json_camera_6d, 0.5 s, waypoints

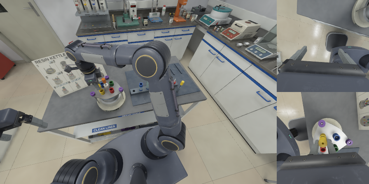R -244 -37 558, 0 57 82, -27 -79 55, 27. L -427 149 350, 0 57 82, 93 -31 21, 110. Base. Head -22 55. Camera 658, 0 -57 -82
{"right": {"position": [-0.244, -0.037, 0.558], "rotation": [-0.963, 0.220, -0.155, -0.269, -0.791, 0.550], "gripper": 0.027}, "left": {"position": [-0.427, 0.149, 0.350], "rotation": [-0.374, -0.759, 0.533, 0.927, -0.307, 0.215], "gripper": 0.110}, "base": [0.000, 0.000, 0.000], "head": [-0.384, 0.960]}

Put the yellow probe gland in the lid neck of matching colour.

{"right": {"position": [-0.240, -0.020, 0.585], "rotation": [-0.963, 0.220, -0.156, -0.270, -0.791, 0.549], "gripper": 0.000}, "left": {"position": [-0.427, 0.149, 0.350], "rotation": [-0.374, -0.759, 0.532, 0.927, -0.306, 0.216], "gripper": 0.110}, "base": [0.000, 0.000, 0.000], "head": [-0.384, 0.960]}
